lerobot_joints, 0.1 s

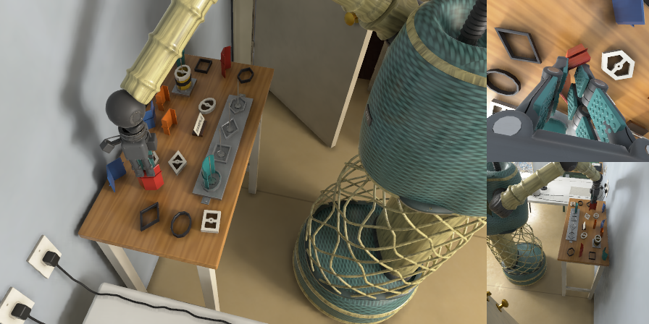R joints 124 -3 37 81 -36 -54 44, 806 111 951, 0 0 -100, 7 -100 0, 12. Torso joints 630. Base. Camera 539 725 1811, 0 -60 -80, -100 -1 1
{"j1.pos": 123.9, "j2.pos": -2.8, "j3.pos": 36.7, "j4.pos": 81.3, "j5.pos": -35.9, "j6.pos": -53.6, "j7.pos": 43.9, "grip.pos": 11, "t1.pos": 629.5, "forward.pos": 0.0, "left.pos": 0.0, "turn_left.pos": 0.0}

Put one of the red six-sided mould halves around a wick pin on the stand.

{"j1.pos": 126.2, "j2.pos": -0.4, "j3.pos": 38.0, "j4.pos": 83.8, "j5.pos": -36.9, "j6.pos": -54.9, "j7.pos": 41.6, "grip.pos": 7, "t1.pos": 630.4, "forward.pos": 0.1, "left.pos": 0.0, "turn_left.pos": 0.0}
